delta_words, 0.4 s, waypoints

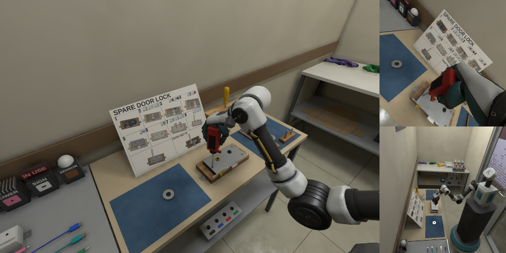R 78 456 506, -4 100 -1, -78 -3 62, 35, tips 9 22 123, 24 70 125, 9 73 125, -10 44 56, -22 42 50. Base. Camera 1452, -2 61 79, 100 3 0

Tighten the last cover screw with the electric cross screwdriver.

R right 1 down 1 away 1 ccw 6 tipright 1 close 15t516544480i496475491m496474489r500499500l501499500 B500500500
